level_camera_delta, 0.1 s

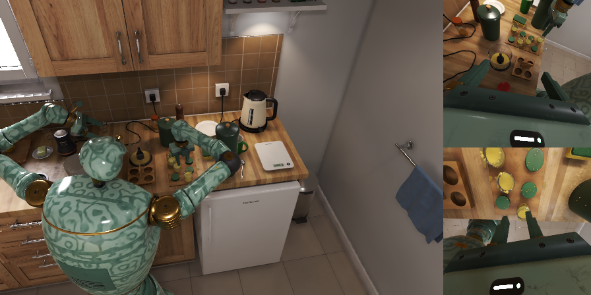R -164 1092 1111, -1 100 2, 90 0 44, 35. L -541 937 1145, 75 62 21, 31 -5 -95, 110. Base. Camera 1215, 2 67 74, 100 -2 0

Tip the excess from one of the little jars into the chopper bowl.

R521524488499489499500 L500500501 B500500500
